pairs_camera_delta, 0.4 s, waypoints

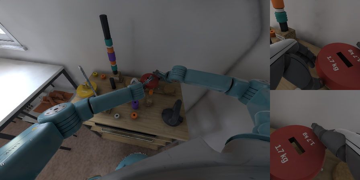R 141 -44 637, -43 54 73, 33 -65 68, 0, tips 64 96 79, 23 81 104, 5 84 111. L 50 -31 614, 54 17 83, 65 54 -53, 36, tips 10 -22 124, 20 -73 125, 4 -73 125. Base. Camera 533, 0 -63 -78

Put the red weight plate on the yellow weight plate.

R: position x=-53 y=-42 z=-81 rotation rx=+1.1 ry=-2.3 rz=-2.8 index index_x=+1 index_y=-5 index_z=-1 middle middle_x=+0 middle_y=+0 middle_z=+0 | L: position x=-44 y=-42 z=-84 rotation rx=+0.5 ry=-1.4 rz=-1.6 grip=-2 thumb thumb_x=+5 thumb_y=-1 thumb_z=+0 index index_x=+1 index_y=+3 index_z=+0 middle middle_x=+0 middle_y=+0 middle_z=+0 | base forward=+0 left=+0 turn_left=+0.0
